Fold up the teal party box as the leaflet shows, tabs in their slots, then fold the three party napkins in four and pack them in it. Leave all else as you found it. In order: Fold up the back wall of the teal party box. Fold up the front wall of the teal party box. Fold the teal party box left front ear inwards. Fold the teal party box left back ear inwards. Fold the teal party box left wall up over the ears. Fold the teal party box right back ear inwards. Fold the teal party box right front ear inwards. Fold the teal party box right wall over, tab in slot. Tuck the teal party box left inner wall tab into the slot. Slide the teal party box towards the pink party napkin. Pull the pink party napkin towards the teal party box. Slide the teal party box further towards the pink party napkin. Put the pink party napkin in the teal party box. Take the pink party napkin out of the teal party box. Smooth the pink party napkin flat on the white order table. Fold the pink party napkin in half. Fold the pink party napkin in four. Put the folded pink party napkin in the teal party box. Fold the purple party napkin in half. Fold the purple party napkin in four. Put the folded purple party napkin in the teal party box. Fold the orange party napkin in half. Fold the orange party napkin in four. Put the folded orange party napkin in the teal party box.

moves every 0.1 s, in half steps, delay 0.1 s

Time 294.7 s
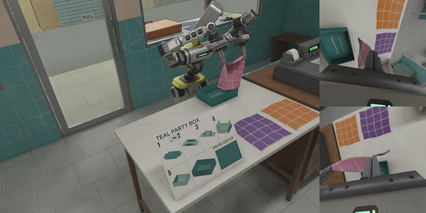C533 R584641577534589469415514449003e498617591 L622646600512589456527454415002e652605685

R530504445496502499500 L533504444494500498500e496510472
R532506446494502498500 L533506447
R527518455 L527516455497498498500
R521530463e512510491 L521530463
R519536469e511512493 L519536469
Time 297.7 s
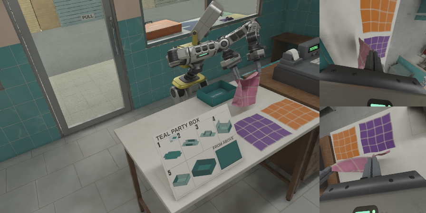C533 R598658553534588466415514450003e510626585 L636663576514587453527451417002e653616669

hold
hold
hold
hold
hold
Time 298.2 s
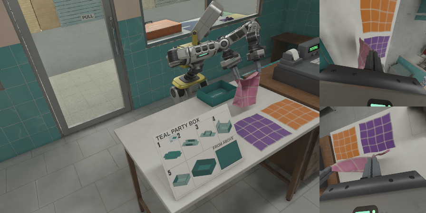C533 R598658553534588466415514450003e510626585 L636663576514587453527451417002e653616669

hold
hold
hold
hold
R491518518503500500500 L489504517503504500500
R479538537504500501500 L477506536506506499500e505490519
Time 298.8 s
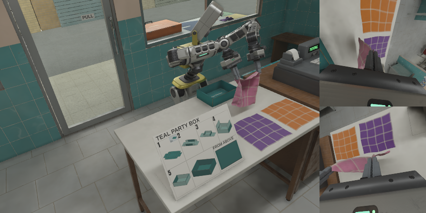C533 R597658553534588466415514450003e509626585 L636663576513587453527451417002e653615670

R473546545505500504500 L473506545507508501500e506488525
R474546543506498505500 L474508543507508501500e507490523
R477548543506498505500 L477508543507508501500e508492522
R477544543506500502500 L475508542507508501500e507494521
R477534540506500502500 L477508540504506501500
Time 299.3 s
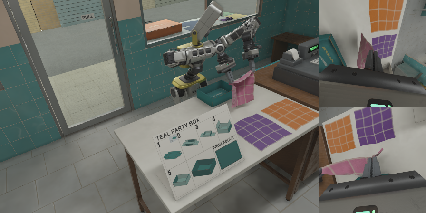C533 R591670565532590471415514450003e501629584 L629665587510590458520457412002e655613676

R479524537505498504500 L477510536504506501500
R482520534505500504500 L480510533506506499500
R482518534505500504500 L480510533506506499500
R480518533 L479510534504506501500
R482518534504498501500 L479510534504506501500
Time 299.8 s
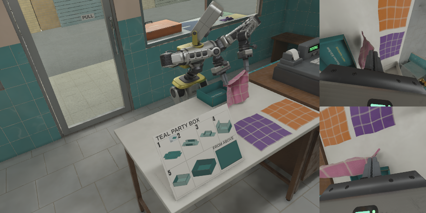C533 R585677575530592475415514450003e497631584 L623667597508592461515460409002e657612680

R482520534506500502500 L480510533504506501500
R483520532505500504500 L481510531504506501500
R490518520e493498502 L490512520e499494507
R495516506 L497514508
R500514500 L500514500
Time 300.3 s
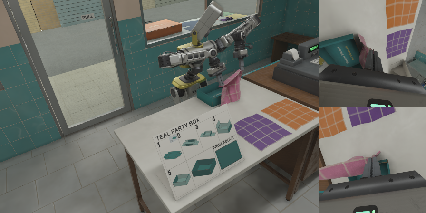C533 R582682582528593477415514450003e494631584 L619670604506593463511463408002e658612683

R502518497 L502516497
R507522488 L508522486
R514528475 L514528475
R518532471 L518532471
R519532469 L519532469
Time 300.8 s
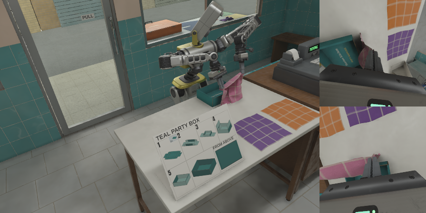C533 R583688578528593478415514450003e497635583 L621676601506593464511463408002e658615679

R521536466 L521536466501502498500
R522544462 L522544462501504498500
R525548458 L525546458500506497500
R525546458 L525544458500506497500
R523546460 L523544460500506497500e498526470
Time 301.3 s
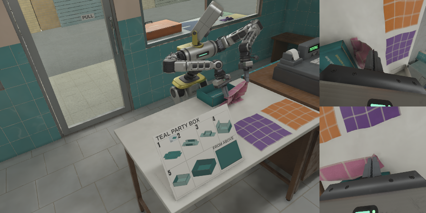C533 R589699568528593478415514450003e503641580 L627687591506593464507464407002e659622671

R523546460 L523546460500506497500e495524471
R525546461 L525546458500506497500e495528471
R525544461 L526546460
R520536467e527514498 L524544463500506497500
R514528475499500502500 L521540466500508497500
